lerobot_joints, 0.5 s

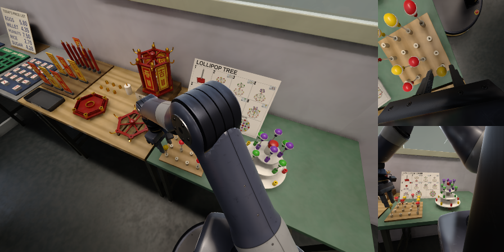R joints -62 53 69 -4 67 160, 314 440 111, -2 -18 -98, -99 12 0, 41. Torso joints 539. Base. Camera 8 187 756, 55 26 -80, 42 -91 0
{"j1.pos": -61.7, "j2.pos": 53.4, "j3.pos": 68.6, "j4.pos": -4.3, "j5.pos": 67.5, "j6.pos": 160.5, "grip.pos": 37, "t1.pos": 538.9, "forward.pos": 0.0, "left.pos": 0.0, "turn_left.pos": 0.0}

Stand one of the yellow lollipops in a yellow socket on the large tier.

{"j1.pos": -61.7, "j2.pos": 55.3, "j3.pos": 68.8, "j4.pos": -4.4, "j5.pos": 65.5, "j6.pos": 160.6, "grip.pos": 18, "t1.pos": 539.0, "forward.pos": 0.1, "left.pos": 0.1, "turn_left.pos": 0.0}
